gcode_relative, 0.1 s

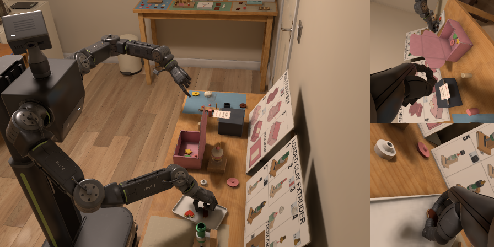R 660 -196 2, 7 -25 -97, 97 26 0, 7, tips 14 25 90, 15 52 91, 5 36 61, -9 34 55, -18 33 50. L 526 348 185, 57 18 -80, -39 92 -7, 0, tips 28 -66 79, 25 -92 102, 4 -34 54, -8 -31 50, -18 -32 45. Base. Camera 737 -993 1029, -14 78 -61, 99 14 -4

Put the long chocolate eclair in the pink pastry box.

T1 G91 G1 X0.1 Y0.1 Z0.9 A0.0 B0.0 C0.0 S0.0
T1 M100 (little) 0.4 0.0 -0.9
